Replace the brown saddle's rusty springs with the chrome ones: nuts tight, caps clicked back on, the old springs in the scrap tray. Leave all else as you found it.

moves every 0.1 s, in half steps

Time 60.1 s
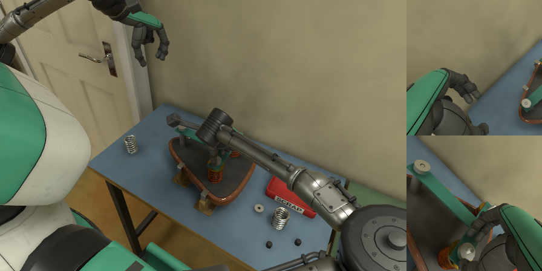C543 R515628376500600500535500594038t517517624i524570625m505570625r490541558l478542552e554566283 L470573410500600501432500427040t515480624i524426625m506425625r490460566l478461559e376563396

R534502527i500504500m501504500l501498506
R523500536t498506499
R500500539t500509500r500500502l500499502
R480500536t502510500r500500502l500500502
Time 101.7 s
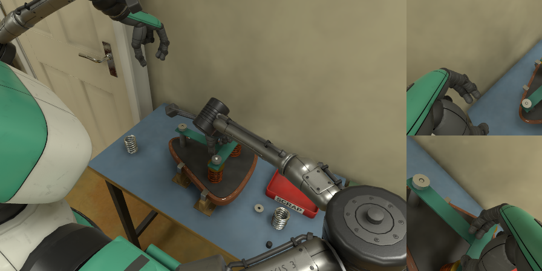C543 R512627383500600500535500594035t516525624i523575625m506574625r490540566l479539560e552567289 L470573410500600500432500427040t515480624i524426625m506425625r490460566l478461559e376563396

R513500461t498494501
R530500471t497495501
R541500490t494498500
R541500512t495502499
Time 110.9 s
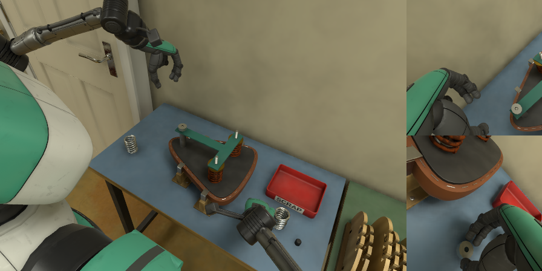C543 R535663344500600500534500594027t514520624i524563625m507561625r490543556l478542551e553589244 L479591409500600500431500428040t515480624i524426625m506425625r490460566l478461559e380569398

R504418500500518500500t501489500i500516500m500519500 L535594495500502500500
R510406498500526500500t501485500i500519500m500522500r500498507l501498506 L533590496e512532508
R518410497500528500500t500490500i500513500l500499504 L526586496e513526506
R521434498500524500500t500496500r500500504l500500503 L518570497
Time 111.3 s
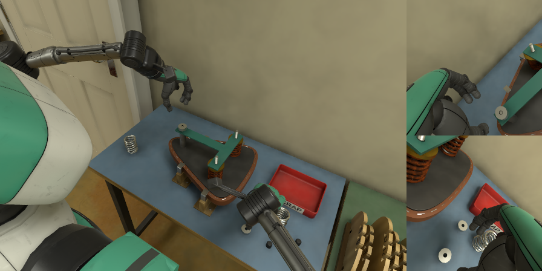C543 R538647344500600500548500588060t515507624i524582625m507582625r490541562l479540556e552587241 L485608408500600500430500428040t515480624i524426625m506425625r490460566l478461559e383575400

R521464498500516500500t500502500r500500502l500500502 L510550498
R516490498500510500500t500503500r500500502 L504530500
L502514499
R502500499l500500501
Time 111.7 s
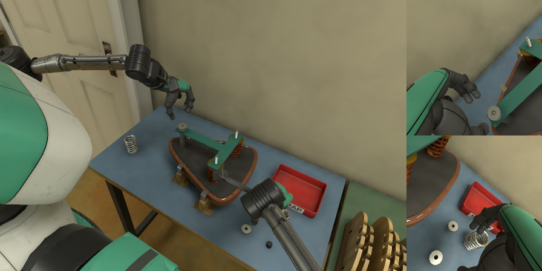C543 R541643344500600500555500583060t515509624i524584625m507584625r490541565l478540558e552587241 L486616408500600500430500428040t515480624i524426625m506425625r490460566l478461559e384579400

Rr500499501
hold
Rl501499501 L500496500500506500500
L500492500500516500500
L500494500500526500500
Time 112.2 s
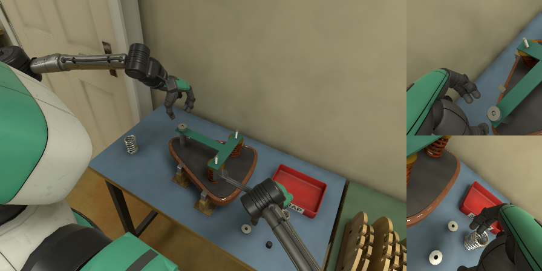C543 R541643344500600500555500583060t515509624i524584625m507584625r490540566l479539559e552587241 L486615408500600500427500432040t515480624i524426625m506425625r490460566l478461559e384579400

L503500497500538500500
L505510496500550500500
L505520496500560500500
L504526499500566500500e489520500
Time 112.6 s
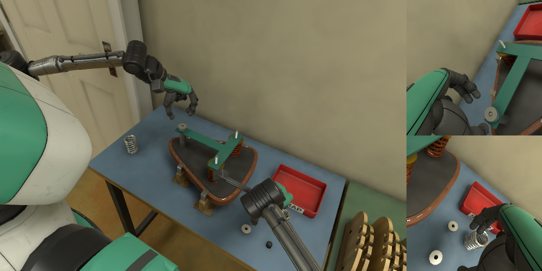C543 R541643344500600500555500583060t515509624i524584625m507584625r490540566l479539559e552587241 L487616407500600500410500456040t515480624i524426625m506425625r490460566l478461559e381582400

L504526499500568500500
L501528497500570500500
L501528497500570500500
L502526499500566500500
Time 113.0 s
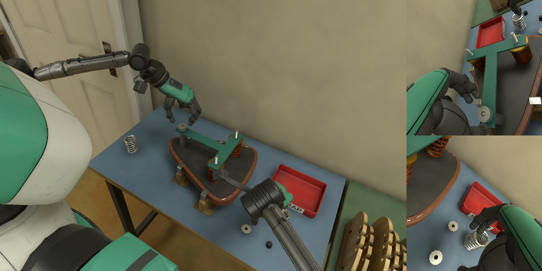C543 R541643344500600500555500583060t515509624i524584625m507584625r490540566l479539559e552587241 L488623407500600500400500510040t515480624i524426625m506425625r490460566l478461559e382587401

L502522499500558500500
L500522500499542498500
L500526500500522500500
L498522501
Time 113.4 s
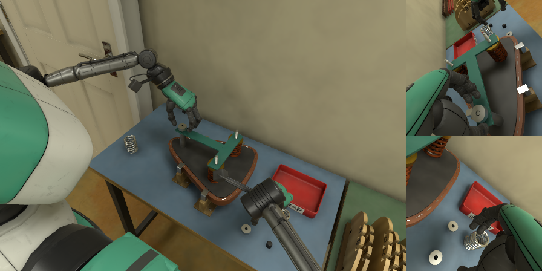C543 R541643344500600500555500583060t515509624i524584625m507584625r490540566l479539559e552587241 L488628407500600500408500540040t515480624i524426625m506425625r490460566l478461559e386592401

hold
hold
hold
L502500499t500495500i500505500m500505500
L503500501t500490500i500511500m500510500
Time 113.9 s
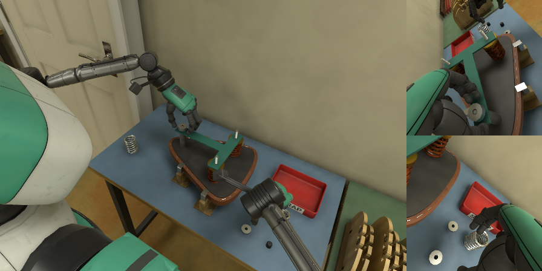C543 R541643344500600500555500583060t515509624i524584625m507584625r490540566l479539559e552587241 L488629407500600500408500540040t515480624i524426625m506425625r490460566l478461559e386593401

Lt500489500i500511500m500511500
Lt500490500i500512500m500511500
Lt500499500i500499500m500499500
Lt501492497i499501498m500500498r500500499l501500499
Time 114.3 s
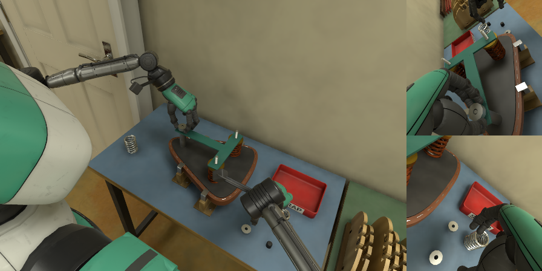C543 R541643344500600500555500583060t515509624i524584625m507584625r490540566l479539559e552587241 L488629407500600500408500540021t515473625i524438626m506436626r490460566l478461559e387592401

Lt502481493i498505497m500505496r500500497l501500497
L500500500500494500500t502476491i498510496m500509496e496492500
L502498499500466500500r500500497e478486500
L503498501500436500500t502477492i499511497m500510497r500500497l501499498
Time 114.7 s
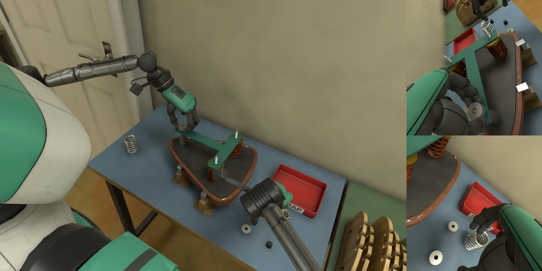C543 R541643344500600500555500583060t515509624i524584625m507584625r490540566l479539559e552587241 L488630407499600500405499531019t515471623i523438624m506436624r490460563l479461556e385591401

L503498501501420497500l501499498
L503498501501416497500m499511496r500500497l500499498
R500500500 L503498501499416498500r500500497l500500498
L503498501500418500500e509478501
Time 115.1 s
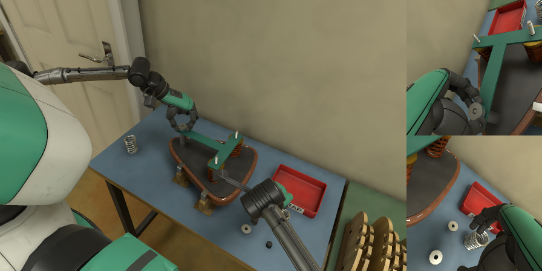C543 R541643344500600500555500583060t515509624i524584625m507584625r490540566l479539559e552587241 L488630407500600500404500473018t515471623i524439624m506436624r490460559l479460554e380588400

L502498499500418500500t503476492i498509497m500510496r500499498l500499498
L500498500502422499500
L500498500502448499500
Lr499499499l500499499
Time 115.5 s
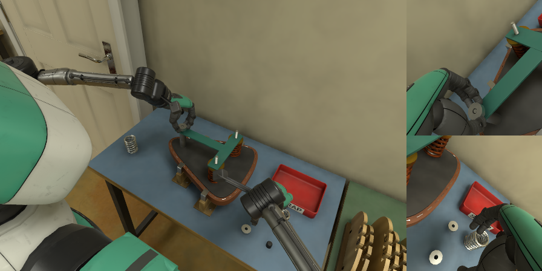C543 R541643344500600500555500583060t515509624i524584625m507584625r490540566l479539559e552587241 L488629407500600501429501430018t515470624i523438624m506436624r490459558l479459552e385585401

hold
hold
L500496500t501488497i499505499m500505498
Lt499500500i500501500m500501500r501500500l500501500
L500496500t500501500i500499500m500499500
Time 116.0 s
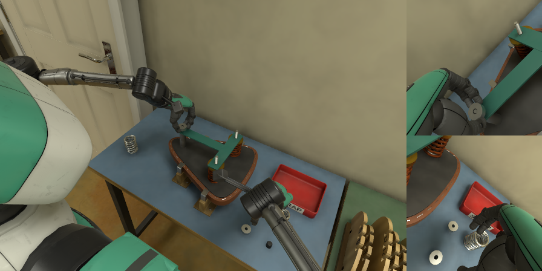C543 R541643344500600500555500583060t515509624i524584625m507584625r490540566l479539559e552587241 L488629407500600501430500429021t515472624i523438625m506435625r490459557l478458551e386585401

L501496502t500501500i500498500m500498500
L505496507t500501500i500498500m500498500
L511498511t500502500i500497500m500497500
L524498508t500506499i500491500m500492500r500501504l500500501
